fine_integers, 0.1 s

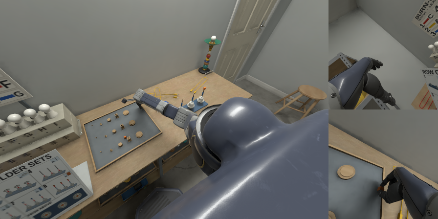R 662 -333 46, 0 0 -100, 89 -45 0, 0, tips 15 35 124, 17 55 125, 6 43 69, -10 40 61, -21 40 55. L 398 458 392, 34 71 -62, -45 -46 -77, 96, tips 15 12 123, 21 -106 124, 4 -106 125, -13 -107 122, -28 -104 102. Base. Head -43 49. Camera 91 -53 718, 48 -45 -76, -68 -73 0
66243,-33266,4587,-26765,-16411,44,0,1465,3496,12376,1684,5521,12512,645,4337,6885,-967,4034,6117,-2066,3976,5480,39844,45818,39204,-21233,7268,-1223,9600,1504,1199,12308,2110,-10567,12423,399,-10621,12530,-1254,-10689,12155,-2814,-10438,10222,0,0,0,-7506,8570

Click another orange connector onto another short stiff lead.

63490,-36621,6519,-26543,-16919,21,38,1895,6387,11057,2142,2713,11015,645,4337,6585,-967,4034,5817,-2066,3976,5280,39813,45790,39222,-21232,7269,-1220,9600,1503,1199,12308,2111,-10567,12423,399,-10621,12530,-1255,-10689,12155,-2815,-10438,10222,-8,-5,-5,-7524,8569
